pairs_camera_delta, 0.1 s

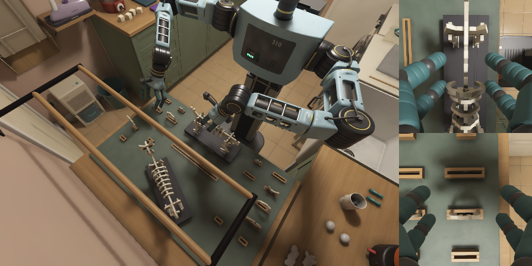R -233 -155 874, -33 76 56, -78 -55 30, 75, tips 19 -45 131, 19 45 131, -19 45 131, -19 -45 131. L 44 -51 744, -32 23 92, 63 -67 39, 41, tips 19 28 131, 19 -28 131, -19 -30 131, -19 30 131. Base. Camera 1661, 1 -49 -87

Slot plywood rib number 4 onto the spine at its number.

R: position x=+0 y=+0 z=+0 grip=+1 thumb thumb_x=+0 thumb_y=+1 thumb_z=+0 index index_x=+0 index_y=+0 index_z=+0 middle middle_x=+0 middle_y=+0 middle_z=+0 ring ring_x=+0 ring_y=+0 ring_z=+0 | L: position x=+1 y=+2 z=+3 rotation rx=+0.0 ry=-0.1 rz=+0.0 thumb thumb_x=+0 thumb_y=+0 thumb_z=+0 index index_x=+0 index_y=+0 index_z=+0 middle middle_x=+0 middle_y=+16 middle_z=-4 ring ring_x=+0 ring_y=-17 ring_z=-4 | base forward=+0 left=+0 turn_left=+0.0
